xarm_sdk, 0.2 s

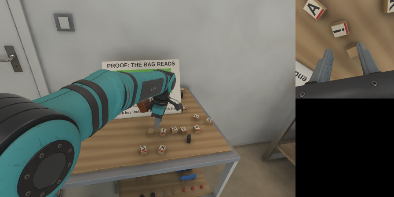R 655 -360 78, 0 1 -100, -91 41 0, 43. Camera 47 -225 631, 82 -11 -56, -9 -99 5
arm.set_servo_cartesian([654.6, -359.7, 78.4, 179.9, 0.5, -113.9])
arm.set_gripper_position(332)

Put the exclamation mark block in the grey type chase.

arm.set_servo_cartesian([647.5, -388.0, 69.6, 179.8, 0.0, -112.0])
